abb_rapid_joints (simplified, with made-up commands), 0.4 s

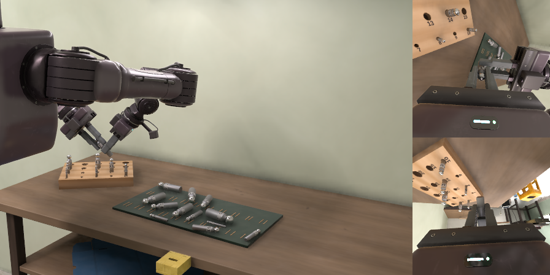R joints 81 17 -88 68 -65 26 34, 519 59 149, -23 60 -77, -94 -35 0, 16. L joints 91 59 -108 110 -31 10 -18, 511 80 163, 24 -67 -71, 25 -66 71, 16. Torso joints 809. Base. Camera -659 -928 586, 85 45 -25, 47 -88 2
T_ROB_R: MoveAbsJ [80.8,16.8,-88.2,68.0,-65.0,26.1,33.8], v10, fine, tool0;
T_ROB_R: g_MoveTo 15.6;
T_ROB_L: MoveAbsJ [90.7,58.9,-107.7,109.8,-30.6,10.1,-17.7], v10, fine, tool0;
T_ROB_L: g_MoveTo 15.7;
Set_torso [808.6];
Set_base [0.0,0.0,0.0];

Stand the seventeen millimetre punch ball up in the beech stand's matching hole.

T_ROB_R: MoveAbsJ [80.9,17.0,-88.1,68.0,-65.1,26.3,33.7], v10, fine, tool0;
T_ROB_R: g_MoveTo 36.6;
T_ROB_L: MoveAbsJ [90.8,59.1,-107.7,109.8,-30.7,10.3,-17.8], v10, fine, tool0;
T_ROB_L: g_MoveTo 0.0;
Set_base [0.1,-0.1,0.0];
